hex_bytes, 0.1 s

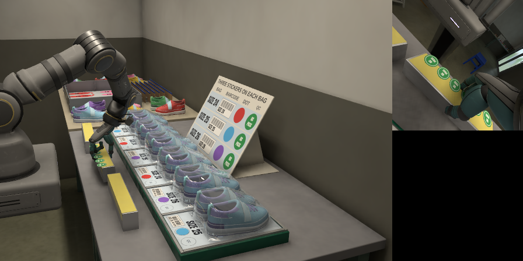R -306 485 1230, 11 99 4, -93 12 -36, 20, tips 13 18 104, 13 64 105, 5 38 52. Base. Camera 505, 0 30 95, 100 -1 0

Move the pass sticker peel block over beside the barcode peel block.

7FF809823800800800EE9800800800800800800800800800800800800
